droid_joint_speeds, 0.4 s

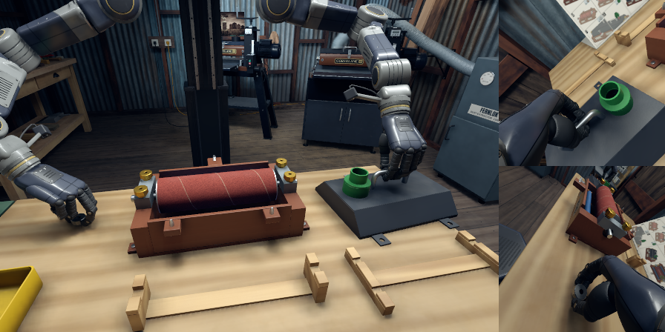R joints 76 66 -108 75 109 -60 -86, 418 -316 15, -1 0 -100, 26 97 0, 22, tips 15 28 124, 24 64 125, 6 65 125, -10 42 56, -22 42 51. L joints 84 77 -111 93 68 -33 12, 478 391 82, 0 0 -100, -99 12 0, 0, tips 16 -41 123, 20 -53 125, 4 -48 124, -13 -47 121, -28 -50 109. Torso joints 676. Base. Camera 936 -27 397, -86 16 -48, 19 98 0

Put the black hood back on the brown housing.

[0.03, 0.06, 0.02, 0.09, 0.00, -0.01, 0.07, 0.93, 0.000, 0.000, 0.000, 0.000, 0.000, 0.000, 0.000, 0.000, 0.000, 0.000, 0.000, 0.000, 0.000, 0.000, 0.000, 0.02, 0.20, 0.09, 0.13, 0.18, -0.09, 0.00, 1.00, 0.000, 0.000, 0.000, 0.000, 0.000, 0.000, 0.000, 0.000, 0.000, 0.000, 0.000, 0.000, 0.000, 0.000, 0.000, 0.001, 0.000, 0.000, 0.000]
